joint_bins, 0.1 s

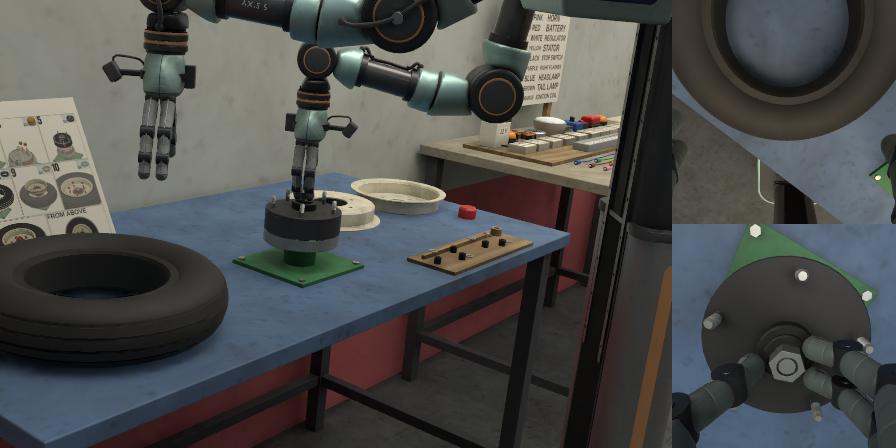R joints 2 1 100 1 -102 -81, 427 -244 148, 0 0 -100, 16 99 0, 25, tips 0 -22 146, 12 20 146, -12 21 146. L joints 50 -15 45 -10 -95 101, 638 91 256, 0 0 -100, 0 -100 0, 126, tips 0 75 145, 12 -74 147, -12 -74 147. Torso joints 880. Base. Camera 451 1333 528, -5 -96 -27, -100 3 9

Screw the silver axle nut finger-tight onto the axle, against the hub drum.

128 128 128 128 128 86 52 128 128 128 128 128 128 128 128 128 128 128 128 128 128 128 255 128 128 128 128 128 128 128 128 128 128 128 128 128
